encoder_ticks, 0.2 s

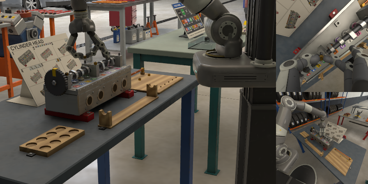R joints -7 42 -40 85 5 77 102, 625 -215 217, -5 -2 -100, -95 -32 6, 8, tips 0 -18 157, 30 95 176, 0 13 160, -30 95 176. Torso joints 807. Base. Camera 327 1646 614, 3 -96 -29, -100 -3 -1
1969,2528,1588,3019,2100,2921,3205,8,0,-18,157,30,95,176,0,13,160,-30,95,176,807,0,0,2048

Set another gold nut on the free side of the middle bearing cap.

1971,2526,1589,3021,2102,2918,3202,0,0,-14,155,30,95,177,0,6,156,-30,95,176,807,0,0,2048
